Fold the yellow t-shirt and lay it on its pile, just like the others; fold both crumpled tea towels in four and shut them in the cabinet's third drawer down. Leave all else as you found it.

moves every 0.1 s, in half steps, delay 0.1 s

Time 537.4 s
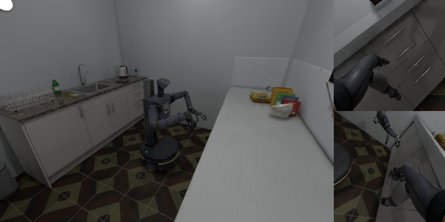C524 R558694577500600500560500580070t515504624i521589626m504589626r487590622l473588609e473659530 L607719664540582458444558559096t515512623i521398625m504394625r487393621l472396602e567666774

hold
hold
hold
hold
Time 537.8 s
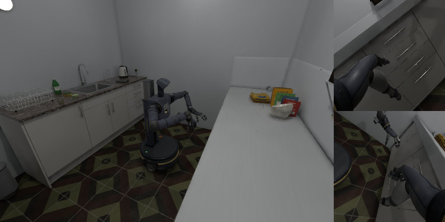C524 R558694577500600500560500580070t515504624i521589626m504589626r487590622l473588609e473659530 L607719664540582458444558559096t515512623i521398625m504394625r487393621l472396602e567666774

hold
hold
hold
hold
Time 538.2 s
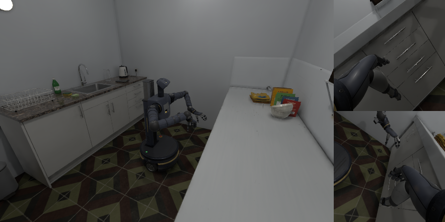C524 R558694577500600500560500580070t515504624i521589626m504589626r488590622l473588609e473659530 L607719664540582458444558559096t515512623i521398625m504394625r487393621l472396602e567666774

done
